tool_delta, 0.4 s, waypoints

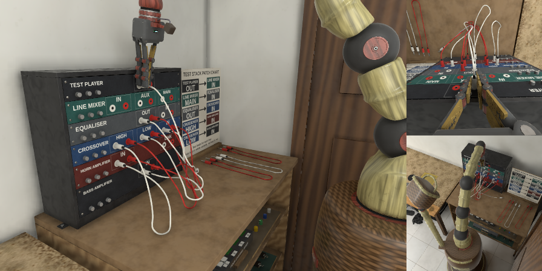R -183 65 891, -14 98 11, -52 2 -85, 13. Base. Camera 461, 0 27 96, 100 0 0

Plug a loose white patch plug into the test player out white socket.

R502501499500499500514
